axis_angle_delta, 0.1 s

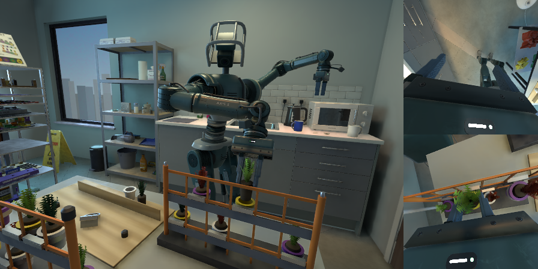R 502 -483 246, 20 -51 -84, -93 -36 0, 34. L 419 405 485, 0 0 -100, 0 -100 0, 110. Base. Camera 759 -928 482, -68 70 -22, 71 70 3

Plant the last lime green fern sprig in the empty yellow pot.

right position: 0.1 -0.1 -1.7; rotation: -0.79 -0.61 -0.07 0.1; gripper: 3.1
left position: 0.0 0.0 0.0
base: 0.0 0.0 0.0
